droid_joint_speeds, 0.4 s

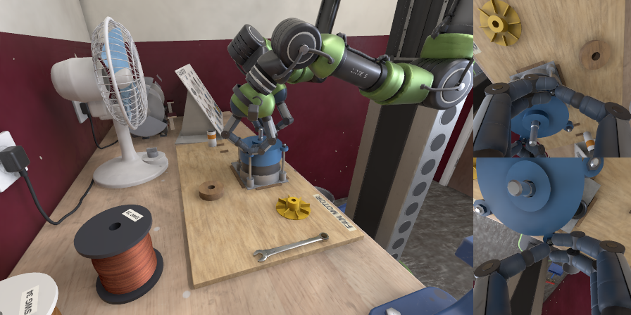R joints -24 12 97 45 -107 99, 456 39 109, -2 5 -100, 49 -87 -5, 0, tips 0 -11 128, 12 8 131, -12 3 130. L joints -7 5 107 14 -71 161, 553 134 108, 4 -2 -100, 89 -45 5, 1, tips 0 12 129, 12 -3 129, -12 -8 131. Torso joints 749. Base. Camera 721 562 322, -27 -86 -44, -95 32 -3

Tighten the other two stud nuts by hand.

[-0.17, -0.40, 0.50, -0.73, 1.23, 1.72, 1.00, 0.000, 0.000, 0.000, 0.000, 0.000, 0.000, 0.000, -0.003, -0.001, 0.25, 0.34, -0.43, 1.15, -0.98, -1.96, 1.00, 0.000, -0.033, -0.027, 0.000, 0.027, -0.019, 0.000, 0.032, -0.022, 0.000, 0.000, 0.000, 0.000]
